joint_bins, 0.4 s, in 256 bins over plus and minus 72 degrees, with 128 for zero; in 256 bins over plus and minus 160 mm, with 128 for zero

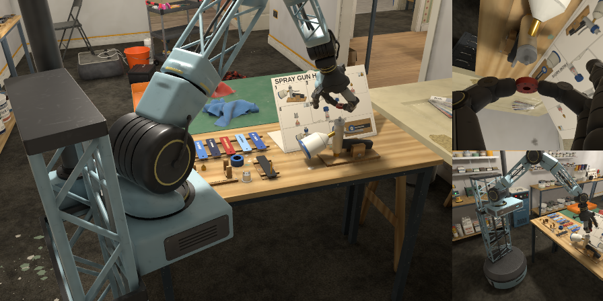R joints -19 46 6 89 -31 23 -48, 874 303 1016, 45 4 -89, -11 99 -1, 28, tips 0 -28 157, 30 95 176, 0 23 159, -30 94 176. Torso joints 592. Base. Camera -149 -696 1628, 42 76 -49, 87 -50 -4

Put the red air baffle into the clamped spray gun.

127 131 126 129 127 124 130 22 128 128 128 128 128 128 128 128 128 128 128 128 128 128 128 128
